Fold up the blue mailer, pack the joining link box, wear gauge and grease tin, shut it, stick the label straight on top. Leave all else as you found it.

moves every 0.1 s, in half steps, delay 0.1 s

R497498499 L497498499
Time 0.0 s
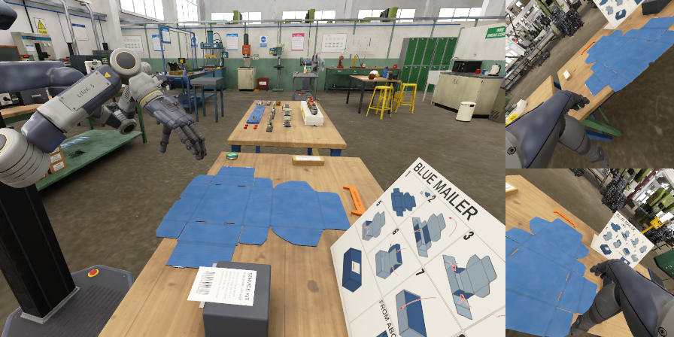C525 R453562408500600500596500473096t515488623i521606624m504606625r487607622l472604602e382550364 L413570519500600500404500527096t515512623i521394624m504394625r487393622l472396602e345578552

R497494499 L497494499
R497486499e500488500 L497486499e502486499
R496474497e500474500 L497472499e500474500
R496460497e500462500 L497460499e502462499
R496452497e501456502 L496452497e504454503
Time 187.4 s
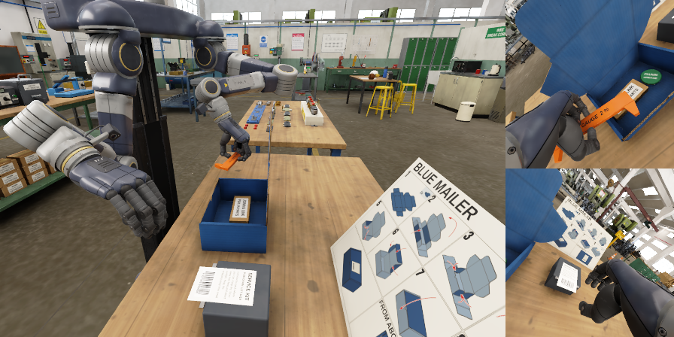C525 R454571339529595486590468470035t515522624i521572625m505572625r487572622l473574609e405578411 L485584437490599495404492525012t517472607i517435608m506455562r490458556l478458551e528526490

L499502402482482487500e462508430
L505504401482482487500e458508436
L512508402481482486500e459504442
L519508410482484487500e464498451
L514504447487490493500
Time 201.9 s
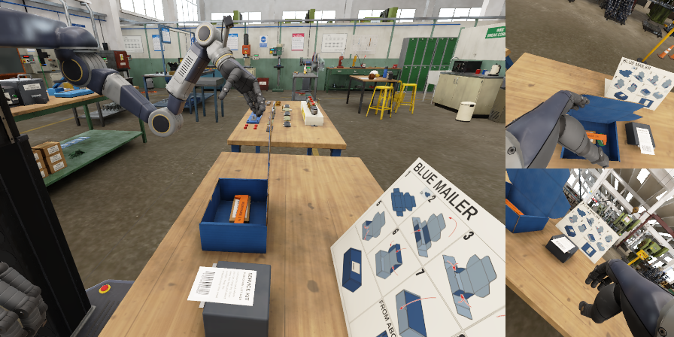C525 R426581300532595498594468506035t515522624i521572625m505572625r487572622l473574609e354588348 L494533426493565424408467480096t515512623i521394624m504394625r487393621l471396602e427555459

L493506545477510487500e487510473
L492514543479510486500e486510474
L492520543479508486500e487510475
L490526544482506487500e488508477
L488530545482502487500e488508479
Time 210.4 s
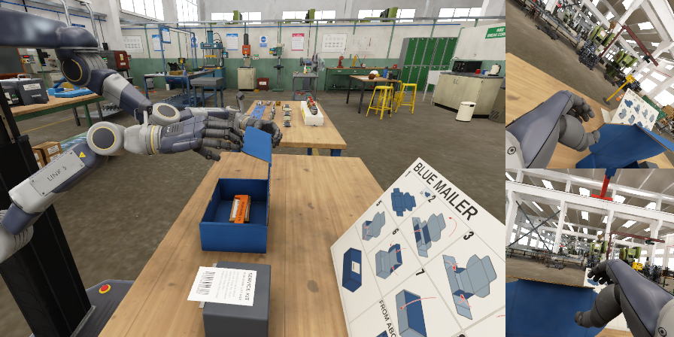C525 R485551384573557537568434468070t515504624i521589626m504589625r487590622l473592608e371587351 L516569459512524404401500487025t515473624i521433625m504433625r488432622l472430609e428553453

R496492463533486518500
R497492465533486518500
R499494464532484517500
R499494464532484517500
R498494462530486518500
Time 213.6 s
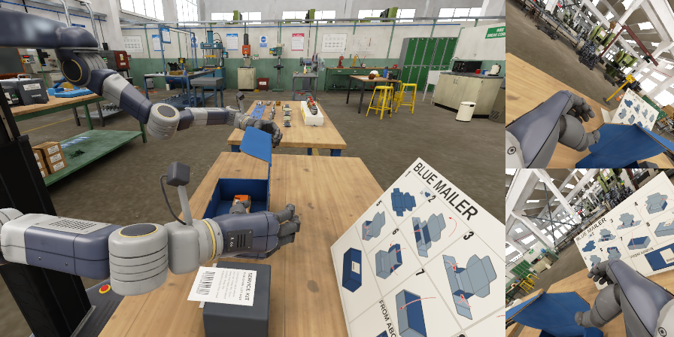C525 R506570349528525593596500471070t515504624i521589626m504589625r487590622l473592608e392571329 L516569459512524404401500487025t515473624i521433625m504433625r488432622l472430609e428553453

Le498506508
Le490522515
Le482534521
Le479536525
L499498503e480532527
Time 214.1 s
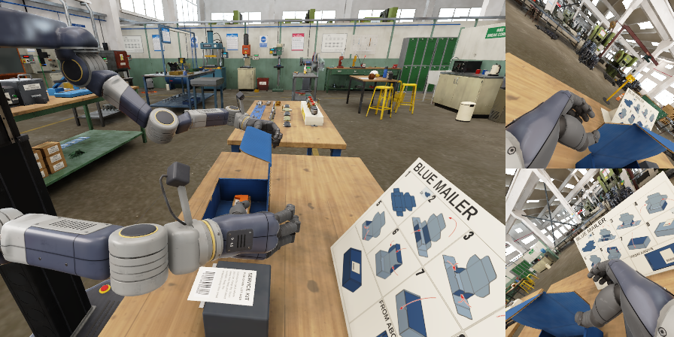C525 R506570349528525593596500471070t515504624i521589626m504589625r487590622l473592608e392571329 L516569459512525404401500488025t515473624i521433625m504433625r488432622l472430609e425557455

Le481530528
Le481530531
Le481526531
Le482522533
Le482520533
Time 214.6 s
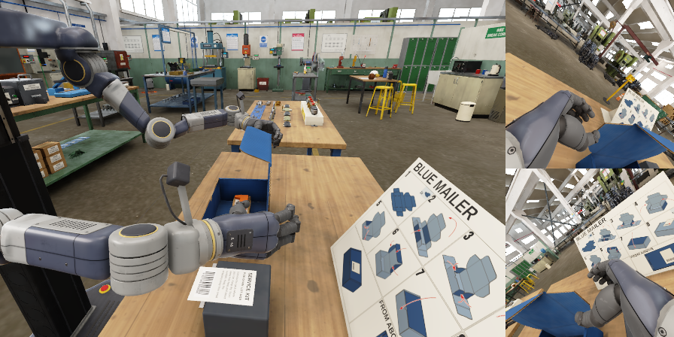C525 R506570349528525593596500471070t515504624i521589626m504589625r487590622l473592608e392571329 L516569459512525404401500488025t515473624i521433625m504433625r488432622l472430609e418567464

Le483518535
R498498501 Le483516535
Le485512535
Le487508530
L496500500
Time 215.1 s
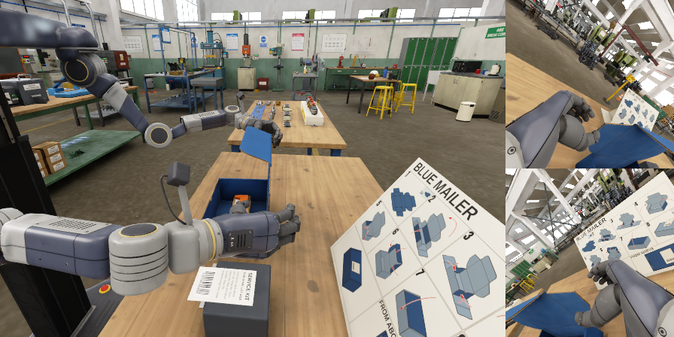C525 R507570349528525593596500471070t515504624i521589626m504589625r487590622l473592608e392571329 L516569459512525404401500487025t515473624i521433625m504433625r488432622l472430609e414571473

hold
L497498499
hold
hold
R499498510t500509500i500494500m500492500r500493500l500493501 L497498490
R502498520t500513500i500490500m500488500r500488500l500488501 L497498481
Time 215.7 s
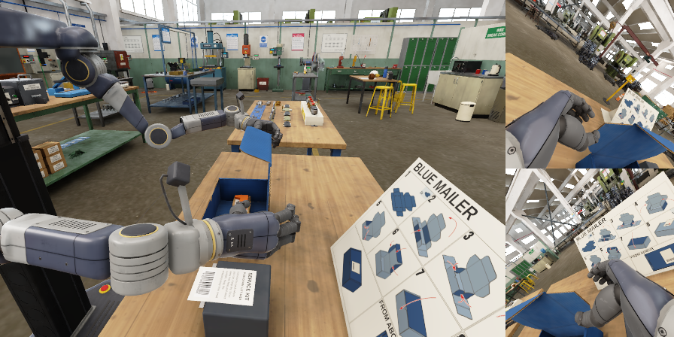C525 R507570349528525593596500471069t515504624i521589626m504589625r487589622l473591608e392571329 L516569459512525404401500487025t515473624i521433625m504433625r488432622l472430609e413572474

R504498523500498500500t500513500i500490500m500488500r500488500l500488500 L496500477
R502498524t500511500i500489500m500488500r500488500l500490500 L496498477
R502498524t500510500i500487500m500489500r500489500l500490500e503500501 L495498475
R501498527t500508500i500494500m500495500r500494500l500496500e501500502 L495498475
R502498529t500502500i500495500m500496500r500496500l500496500e501502506 L496498472
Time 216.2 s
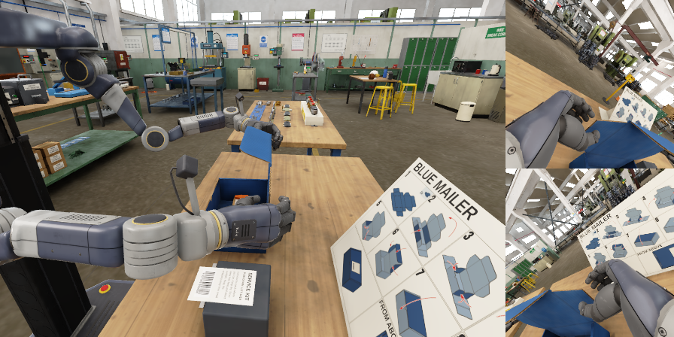C525 R508570357527524593596500472030t515524624i521569626m504569625r487569622l473572609e393571331 L515569451512525404401500487025t515473624i521433625m504433625r488432622l472430609e411574470

R499498532t500503500e503504510 L495498471
R499500532t501505499i499494499m500497499e501504511 L494500469
R499498532t500502500i500499500m500499500e500504509 L494498469
R498498522e503502505 L497498481
hold
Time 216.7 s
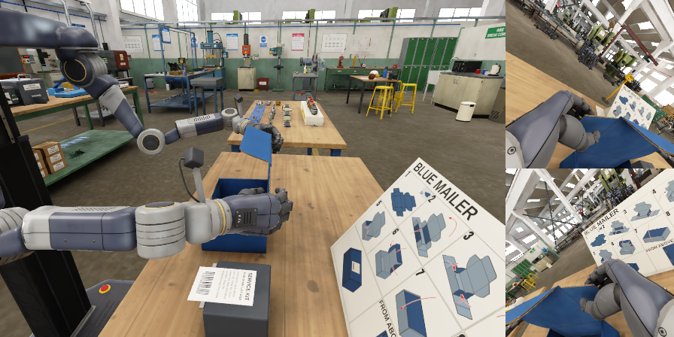C525 R508570364527525593596500472023t515528624i521566626m504566625r487568622l473570609e392572333 L515569444512525404401500487025t515473624i521433625m504433625r488432622l472430609e410575468

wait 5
L496498500
hold
L497498499
hold
Rt500504500i500494500m500495500r500495500l499496500 Lt500496500i500503500m500504500r500504500l500504500
Ri500493500r500494500l499495500 Lt500495500i500504500m500505500r500505500l500505500
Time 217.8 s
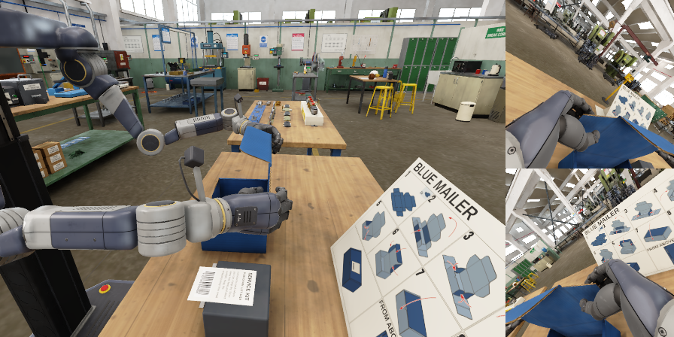C525 R508570364527525593596500472025t515527624i521567626m504567625r487568622l473570609e392573333 L515569444512524404401500487025t515473624i521433625m504433625r488432622l472430609e409575467

Rt500505500i500493499m500494500r500494500l500495500 Lt500495500i500504500m500505500r500505500l500505500
Rt500504500i500493499m500494500r500494500l500494500 Lt500495500i500504500m500505500r500505500l500505500
Rt500504500i500494500m500494500r500494500l500494500 Lt500496500i500504500m500505500r500505500l500505500
Rt500504500m500494500r500494500l500494500 Lt500496500i500504500m500505500r500505500l500505500
Rt500504500i500495500m500494500r500494500l500494500 Lt500495500i500504500m500505500r500505500l500505500
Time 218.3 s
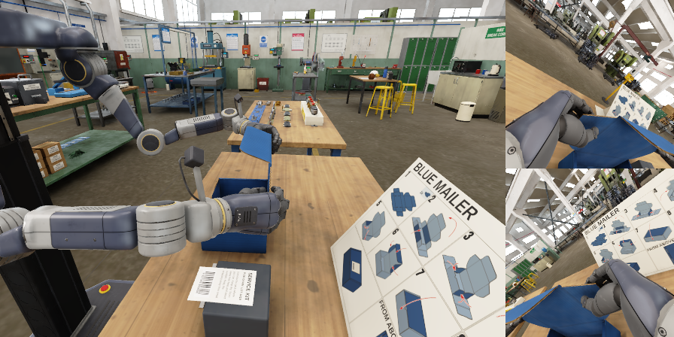C525 R508570364527524593596500472008t515533624i521556625m504557626r487558622l472561610e392573333 L515569444512525404401500487011t515466625i521439625m504441625r488440622l472438609e409575467

Rt500504500i500495500m500495500r500495499l500494500 Lt500495500i500505500m500505500r500505500l500505500
Rt500505500 Lt500495500i500505500m500505500r500505500l501505500
Rt501512496i499494497m500497498l500493499 Lt500500499i500505500m500504500r500504500l501500500
Rt503524490i498488494m501494496r501497499 Lt500497499i500503500m500501500r500501500l501501500
Rt504533483i498483491m501491494r501496498l501498499 Lt501484495i500505498m500503498r500503499
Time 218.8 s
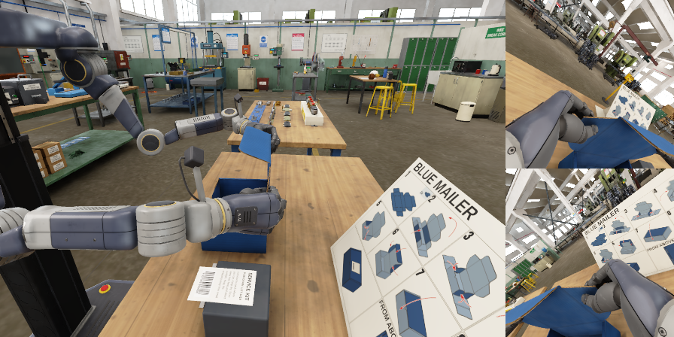C525 R508570364527525593596500472000t515537625i521551626m504552626r487553622l472553610e392573333 L515569444512525404401500487001t515463625i521446626m504447626r487447622l472444609e409575467

Ri499484492l502498499 Lt503472488i499511494m500506496r501504498
Ri499482492m501491496 Lt504466483i499516492m501509495r501506497l500502499
Rl501499500 Li498516492m501510495
Ri500481491m501490495 Li496516492
Rl501498499 Lr501505498
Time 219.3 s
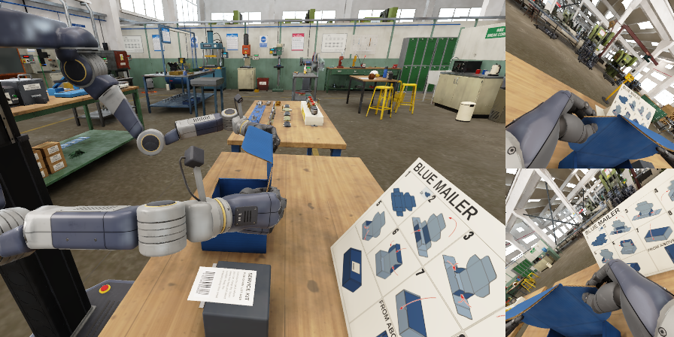C525 R508570364527525593596500472000t515539624i520551626m505551625r488552621l472552609e392573333 L515569444512525404401500488000t516459624i524447625m505447625r487447622l473446609e409575467

hold
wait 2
R497498499500502500500 L496500502498498501500
R496498500500508500500 L496500502500492500500
R493498499500516500500 L494500501501484502500
R489500501501526502500 L491502500501474502500
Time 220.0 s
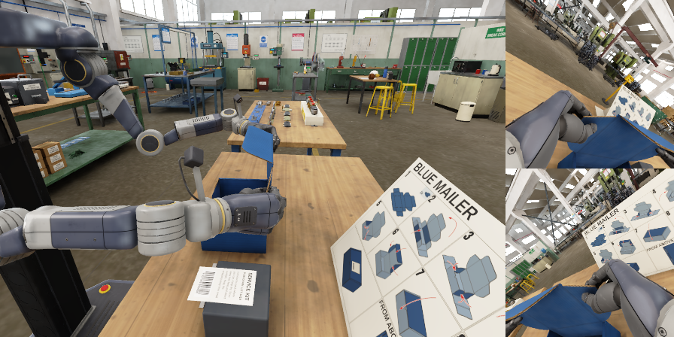C525 R508570364530525592595500469000t516539624i521551625m506551625r488551621l472551609e391573333 L515569444514524404401501485000t515459624i517447624m504447625r488447622l472446609e408576467

R489502501501534502500 L489502501500466500500
R488502502500536500500i498482491r500498499l502499500 L488504500498462501500
R489502504500538500500 L488506500499462503500
R487504505500538500500 L488506500499462503500
R486504508503538501500 L486508499501460502500
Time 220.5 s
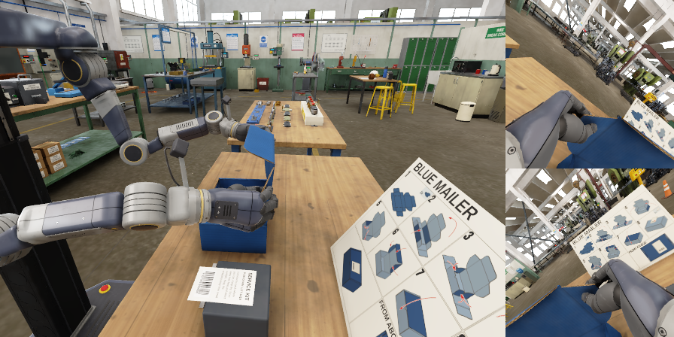C525 R507570365558525578580499440000t516539624i521551625m506551625r487552621l473553610e380582342 L513569443544524414411501454000t515459624i517447624m504447625r488447622l473445609e392584461

R486504508503538501500 L484508500501460502500t503468483i503517492m501510494l499502500
R485506506501538502500 L483510498499462503500
R485506506501538502500 L484510500499462503500
R486508508501538502500 L486510499499462503500
R486510508502538504500i498484492l500496498 L486510499499462503500t502467484l500504499
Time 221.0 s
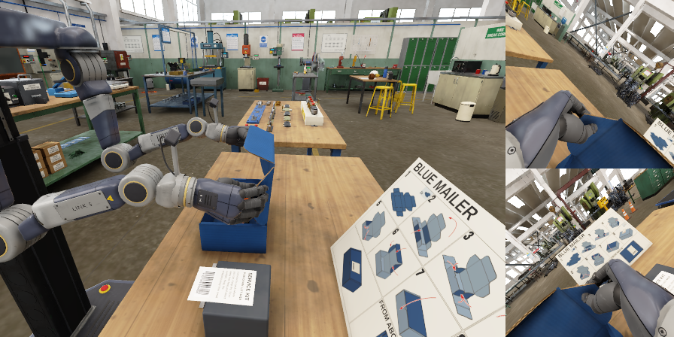C525 R504570366579524557559499419000t516538624i521550625m506551625r487552621l473554610e375587357 L510569442569524432429501429000t515460624i517448624m505448625r488447622l472443610e383586456

R487510509502536504500 L485510497499464503500
R487510509503526501500e495500528 L485512497497474504500
R487508509503514501500i496486493 L485512497497486504500
R486508512 L485512494
R487508514 L486512492
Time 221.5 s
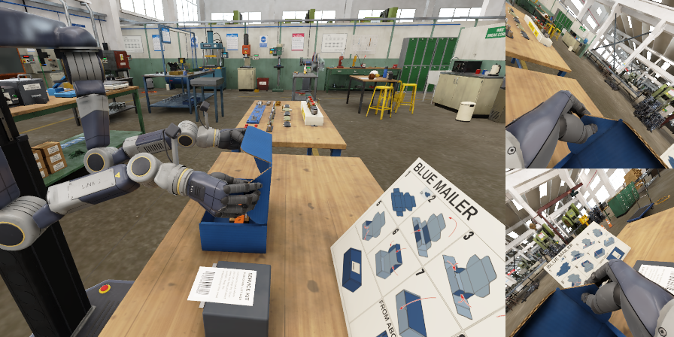C525 R501570368590523537538499407000t516538624i522550625m506551625r487552621l473554610e373588365 L507569441583523449448502415000t515461625i517448624m505448625r488447622l472444610e376585446

R490510519t503532484i501483492 L488510486
R492508523i502482491 L489510481
R495508528 L492508477
R498506530i499483492l499500500 L493508474
R501506531 L496508472
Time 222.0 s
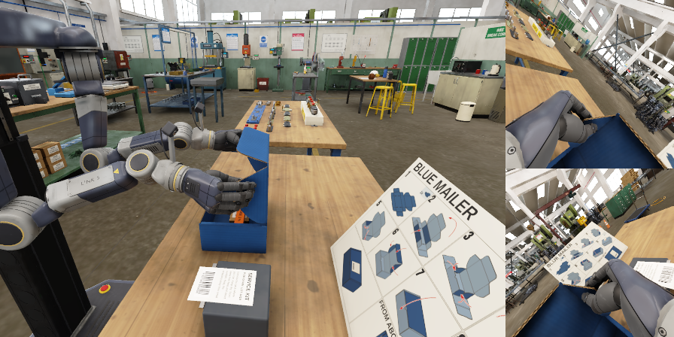C525 R498570373591523535536499407000t516539624i521551625m506551625r487551621l473551608e371588365 L503569437584523451449501414000t516460624i517448624m505448625r488448621l472447609e373585445

R504506532 L498508471
R505506529i500481491m499489495r500500501 L500508475
Lt500469484i503518491l501501500
hold
Rt501531484i498482492r501498499l501499500
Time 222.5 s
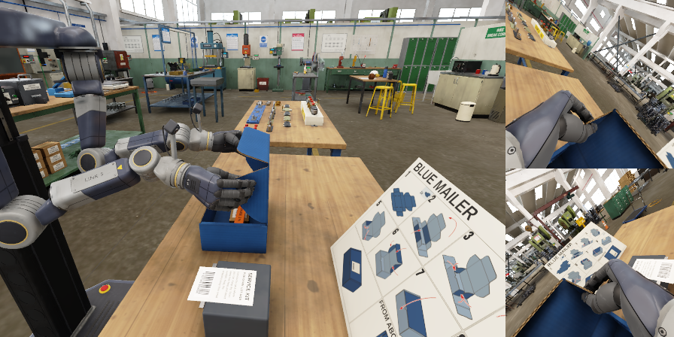C525 R498570374591523533534500406000t517539624i521552626m506552625r487551621l472551609e372588366 L503570435585524453451501413000t516459624i517447624m505446625r488449621l472448609e373585444

Li501517493m499512494
R502506524 L498508480
R493508524i496484493r500499500 L491512480
R484512525 L483518482i501518492m502510495
R479518525i498481491m499488493 L477522483
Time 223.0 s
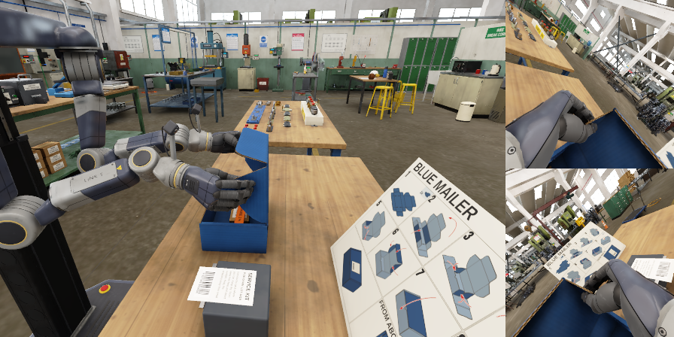C525 R496571375592523533534499406000t516540624i518553626m505553626r488551622l473551609e370588366 L501570435585523453451501413000t516459624i519446625m503446625r488448622l473448609e371585445

R478522526t501530485i501477489r500497499 L477522483t499470485i501516493m501511495
R478524523 L479522482i499514494m500512494e481506515
R480526522i500480490m502490495 L480522481i498512495
R478526523i498481491m503491496 L479522482
R479526525 L480526484t498471485i499516494
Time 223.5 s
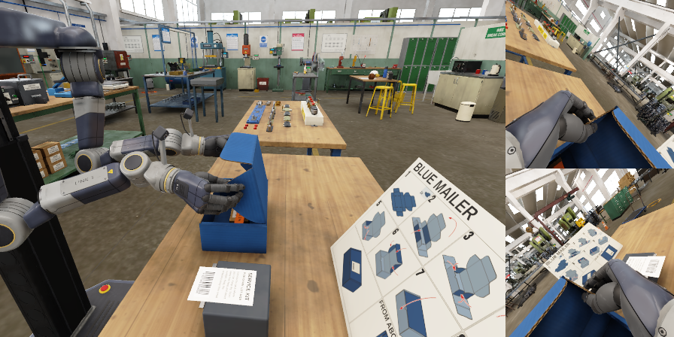C525 R491574376592522533534499406000t516540623i521553626m502553626r487551622l473551609e365589365 L495573435585523453451501413000t516458624i521445625m503445626r488447622l473448609e367587450

R480528522t500529485i497481492m502489494r501495498 L481528483
R480526522500494504500t499529486i495483493m502487493 L480528484i498513495r500506497
R483528523 L481528483i496511496
R484530520t500528486i496479491 L481528483
R483530519i501473487m500483491r501493497 L482530485i497515494m502514493
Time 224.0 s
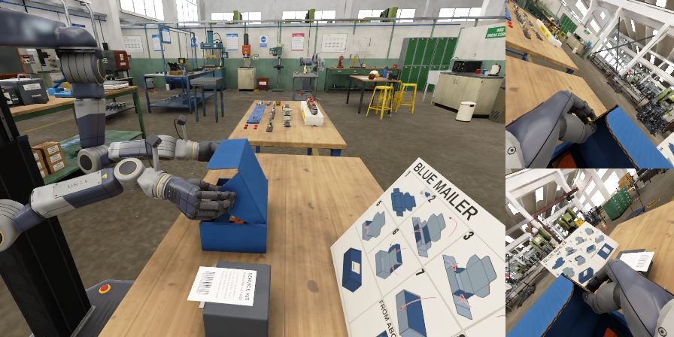C525 R486578377592522532533499406000t516541623i517555626m505555627r487553623l473551609e359589364 L490578435585522453451501413000t514458624i523444625m503444626r486446622l473448609e363589458

R485530518 L483532486t501472486i498518493m502515492r502507497
R485530518t499527487i498476489 L484532488
R485532518i498479491 L484532488i497515494m499517490
R485534518 L484534488i495513495
R485534518i497478490 L486534487t501471486i494515494
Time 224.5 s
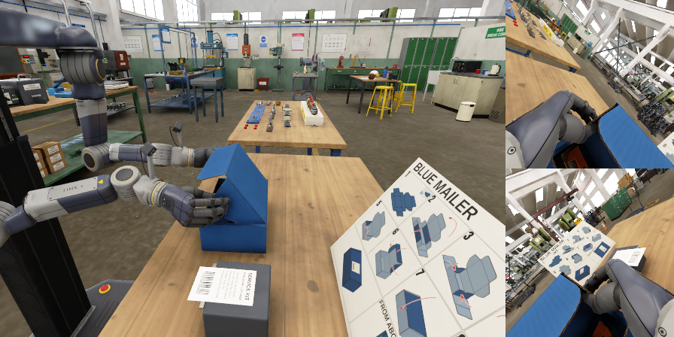C525 R482584377592522532533498406000t515540623i521555627m506555627r487552623l473551609e354589363 L486584435586522453452501412000t514458624i525443626m508443627r487447622l473448609e361589468

R491528516 L490526490t502472486i495517493m497519490
hold
Rt502528486i496481491 Li498520492
Lt504473487i499520491m501517491
R500508516i494483493r501495498 L499508489
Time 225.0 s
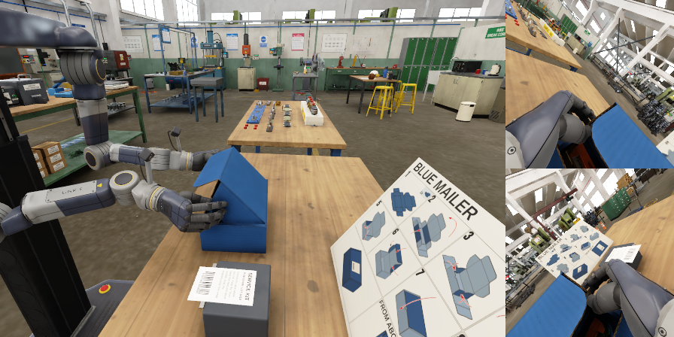C525 R480587377592522532533499405000t516539624i527554626m506554626r487550622l473551609e352589363 L485586435585522453452502413000t514458624i523443626m504444626r487447622l473448609e361589470

R505490518t499530486i491486495r501497499 L504492486t502472486i495516493
R511476517t499529486i493482492 L509470484499510503500t498470485i491511496m496518490l501501500
R517466511i498476489 L515460482i492513495l500501500
R520464512 L520460482t499471486i495517493m497518490r501504498
R525462512i498478490 L522462481i497519491
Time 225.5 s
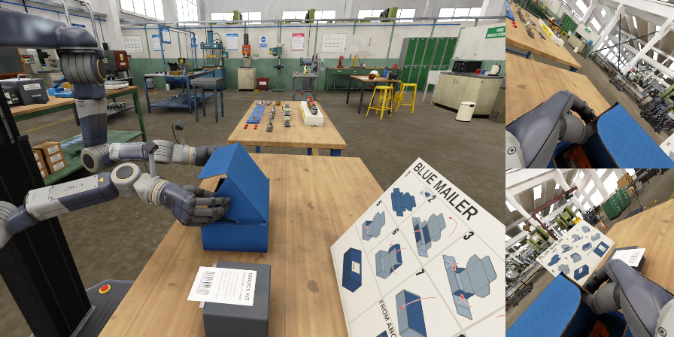C525 R483582377592525532533499406000t517539624i522554627m505554626r488550622l473551609e355589363 L489582435584526453451501413000t516459624i522443626m506444626r487449621l474449609e362589464

R526464513 L523464483i498520491m500516491
R530462513 L524464482m501515492r500503498
R530466513t499528486i498477489 L524468482i496517492m503513493
R519478514 L515478482m504512494
L505488484
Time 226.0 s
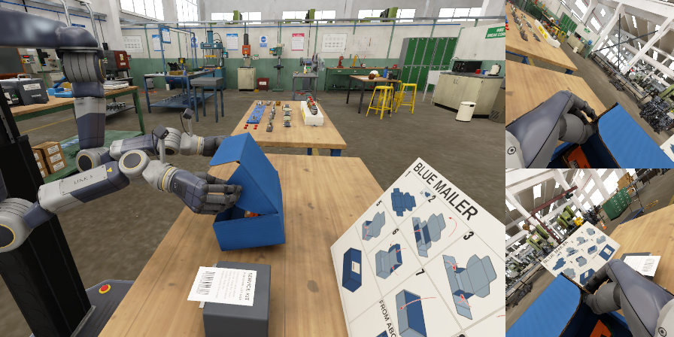C525 R490574376591526532533499406000t517539624i522554626m505554626r488550622l473551609e364589365 L496574435584526453451501413000t516458624i524444626m503445625r487448620l473449609e366587451

R500494516t498528486i497479490 L498494483t501472487i496519492m502515493r501503499
hold
hold
Lm499518490
Rt498523490i499482492m500487493 L498496483t500477490i496516493m498516491r500502499
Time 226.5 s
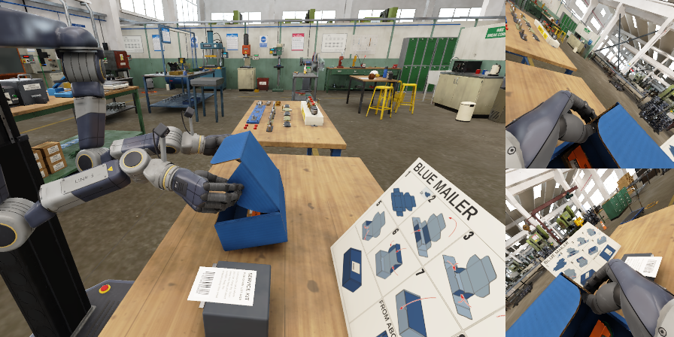C525 R491573376591525532533499406000t516539624i521554626m505554626r488550622l473551609e365589365 L496573435584526453451501413000t516458624i524444626m507444626r488448621l473449609e367587449

R498496513t499509497i500493498m499495498r500499500 L495496487496508497500t501491497i498506498m500506498r500501500
R494498510504490498500t500499500i501501500m499500500r500501500l500501500 L491496491496510497500t501501500i501500500m502499500r500499500l500499500
R492500502502488499500t501498500i502502500m499502500r500502500l500502500 L490496499496512497500t500502500i501498500m500498500r500498500l500498500
R490502494502488499500t501497500i500502500m501503500r500503500l500504500 L490498508499512498500t500503500i501498500m501497500r500497500l500496500
R488504486503488501500t500497499i500503499m501504499r500504500l500505500 L490500515499514498500t500503500i500497500m501496500r500496500l500495500
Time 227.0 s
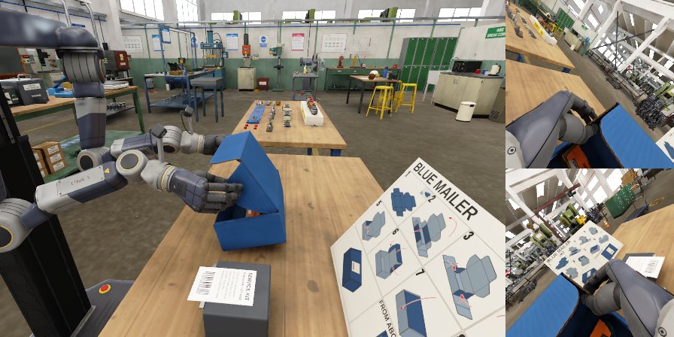C525 R490573376590525536537499407005t516536624i520557627m505556627r488552622l473552609e363589365 L495573435582524449447500415005t517461624i525440627m507441626r487445621l473448609e366587452

R485502481501486502500t499489500i500516500m500512499r500515499l499512500 L489502522500514500500t499511500i500491499m500490499r500487500l499488500
R484504475500480500500t499482501i501521498m499515499r500518499l499520501 L489504529500520500500t499519500i498483498m500481499r500482500l499480501
R484504467500474500500t499479501i501520499m499519500r500520500l499523501 L490504535498526501500t499522500i498481499m497483499r500480500l499477501
R484504467500474500500t499487500i500510499m499514500l500517500 L491504534498526501500i497488500m497489500l500483500
R488502470500476500500m499508500r500509500l500510499 L491502530500524500500r500493500l500491499
